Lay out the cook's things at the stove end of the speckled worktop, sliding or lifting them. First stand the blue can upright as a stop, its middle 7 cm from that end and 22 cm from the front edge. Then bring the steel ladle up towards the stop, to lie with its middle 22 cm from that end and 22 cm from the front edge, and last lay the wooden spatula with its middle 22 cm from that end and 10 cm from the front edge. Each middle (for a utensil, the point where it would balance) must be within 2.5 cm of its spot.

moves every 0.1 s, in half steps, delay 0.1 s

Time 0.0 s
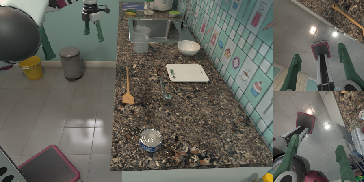C542 R429576374500600500575500434100e449537320 L449609469500600500575500434100e391569464

hold
R511502509502504500500
R527504523508510499500
R548510538514518498500
R568516551518524498500
R582522554519530496500
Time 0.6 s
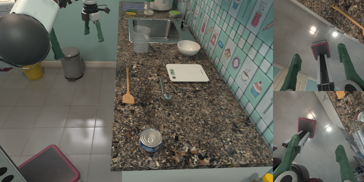C542 R439578382501600509566506425100e454542322 L449609469500600500575500434100e391569464

R589526549517534494500
R592530541515534494500
R593536533515534494500e525542509
R596542526511536491500e506524497
R597546514509536491500e499510494
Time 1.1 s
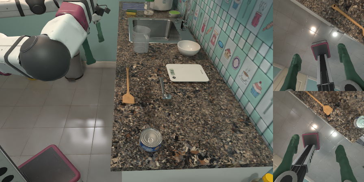C542 R464588392510597521540515409100e458551324 L449609469500600500575500434100e391569464

R597550502507536491500e505518495
R592556493505536491500
R588560484501534490500
R586562474499534490500
R581564463497534492500
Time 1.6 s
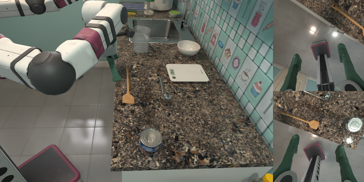C542 R491606388524596517506516401100e460561323 L449609469500600500575500434100e391569464

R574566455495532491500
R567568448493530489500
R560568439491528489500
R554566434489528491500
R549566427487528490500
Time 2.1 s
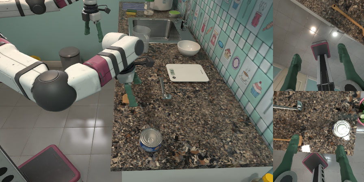C542 R507623374533594504483510402100e459570320 L449609469500600500575500434100e391569464

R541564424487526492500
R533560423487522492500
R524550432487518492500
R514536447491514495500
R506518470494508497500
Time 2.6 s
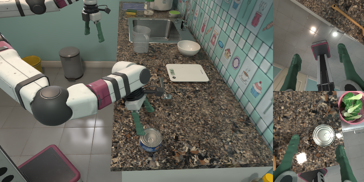C542 R515638355537592487464501407100e457577317 L449609469500600500575500434100e391569464

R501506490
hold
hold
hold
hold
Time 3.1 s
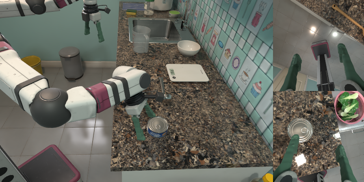C542 R515639354538591485463500407100e457577317 L449609469500600500575500434100e391569464

R510500515
R522500533
R533502544
R536506549
R529514540
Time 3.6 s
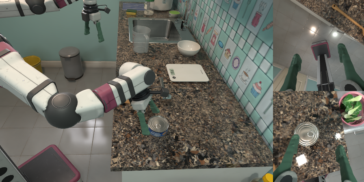C542 R522639362537592485463500407100e461588326 L449609469500600500575500434100e391569464

R521520525
R515528510
R512534499
R511538495
R511536495
